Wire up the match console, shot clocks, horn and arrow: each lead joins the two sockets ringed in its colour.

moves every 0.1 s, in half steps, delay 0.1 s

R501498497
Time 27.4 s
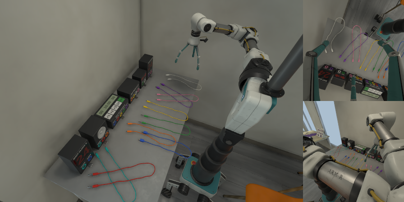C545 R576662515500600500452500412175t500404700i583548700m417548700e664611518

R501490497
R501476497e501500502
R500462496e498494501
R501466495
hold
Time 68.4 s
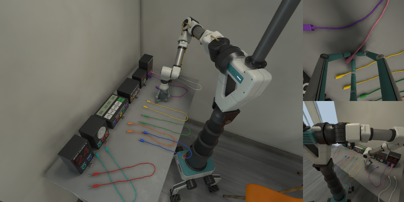C545 R530748497495600499522500402020t500484699i514508699m486508699e574610548

R502500499t500504500i496498500m504498500
Rt500504500i496498500m504498500
Rt500505500i496498500m504498500
Rt500499500i496498500m499500500
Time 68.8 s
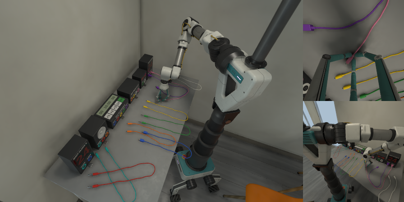C545 R530748497495600499522500402011t500488700i510506699m489507700e574610548

Ri496497500
Ri495497500
Ri496497500
Ri496497500
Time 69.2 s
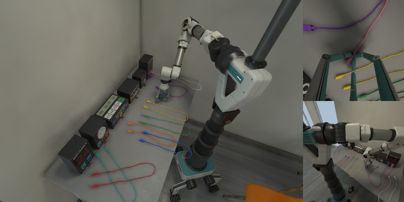C545 R530748497495600499522500402010t500486700i505503700m488507700e574610548

Ri496497500
Ri495497500
Ri499499500m501500500
Rt500507498i492495496m508495497
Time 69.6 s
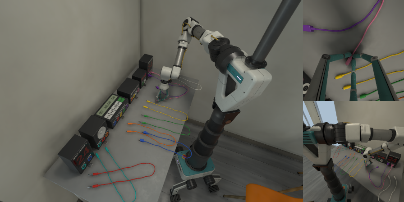C545 R530748497495600499522500402008t500485700i502501700m488507700e574610548

Rt500514495i485491492m516490493
Rt500515495i483490491m516490493
Rt500509497i489493495m508496497
Rt500510497i487492494m509495497
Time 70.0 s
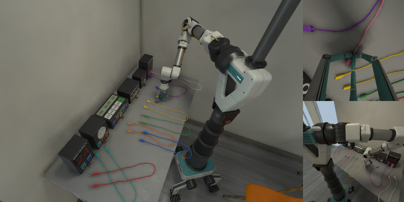C545 R530748497495600499522500402001t500488699i501501699m494503697e574610548

Rt500511496i486492493m510494496
hold
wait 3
R502486496500502500500t500517494i478487489m518490492
R501470497501506502500t500522491i473484484m523487488
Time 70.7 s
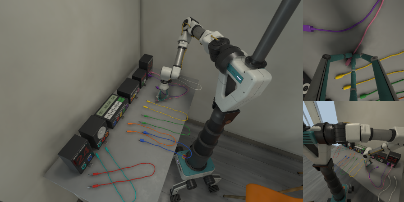C545 R530748497495600499522500402000t500488699i501501699m494503697e574610548

R489448504501516502500i472484484m523487488
R472436512501524502500t500522491
R441446526501532502500
R411464539501536502500
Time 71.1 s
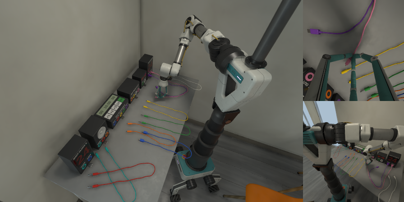C545 R525738500494600500509501400000t500489699i502501699m495503697e579607549

R392480549501538502500
R385484550499538503500
R392494546500538504500
R405504540502536503500
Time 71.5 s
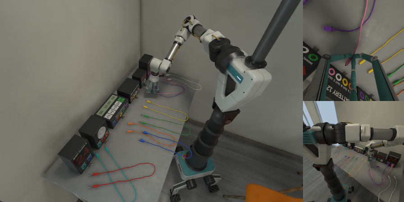C545 R505736509493600501485500401000t500489699i502501699m495503697e573609548

R430520528501526502500
R456530517501516502500
R481524507
hold
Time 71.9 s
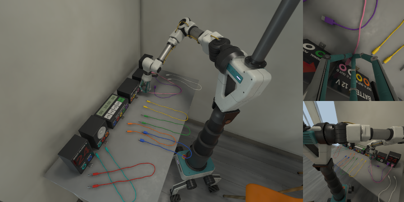C545 R495741513493600503473501404000t500489699i502501699m495503697e565612545

R502500499
R503498498
hold
hold
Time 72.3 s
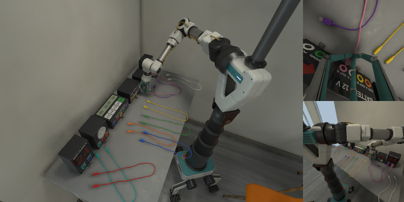C545 R495741513492600503473501404000t500489699i502501699m495503697e565612545

hold
hold
hold
hold
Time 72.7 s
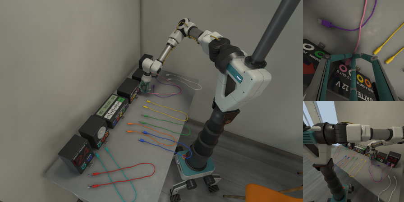C545 R495741513492600503473501404000t500489699i502501699m495503697e565612545

hold
hold
hold
hold
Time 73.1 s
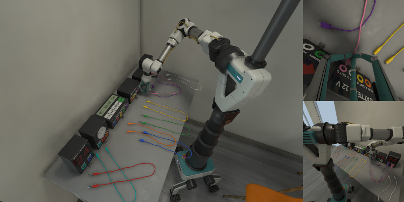C545 R495741513492600503473501404000t500489699i502501699m495503697e565612545

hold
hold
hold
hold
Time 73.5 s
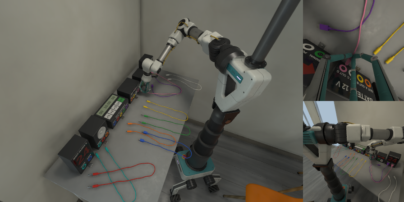C545 R495741513492600503473501404000t500489699i502501699m495503697e565612545

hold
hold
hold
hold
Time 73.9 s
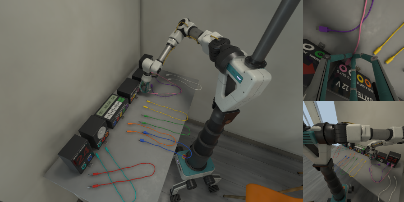C545 R495741513492600503473501404000t500489699i502501699m495503697e565612545

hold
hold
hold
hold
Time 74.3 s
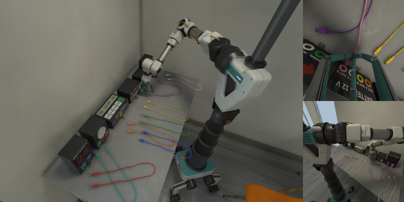C545 R495741513492600503473501404000t500489699i502501699m495503697e565612545

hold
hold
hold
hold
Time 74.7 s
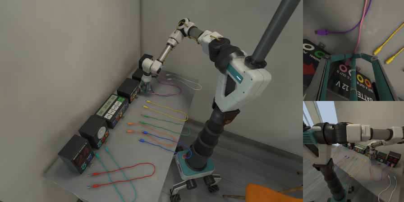C545 R495741513492600503473501404000t500489699i502501699m495503697e565612545

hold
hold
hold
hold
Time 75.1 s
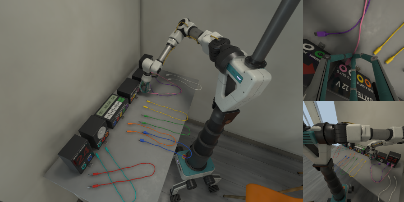C545 R495741513492600503473501404000t500489699i502501699m495503697e565612545

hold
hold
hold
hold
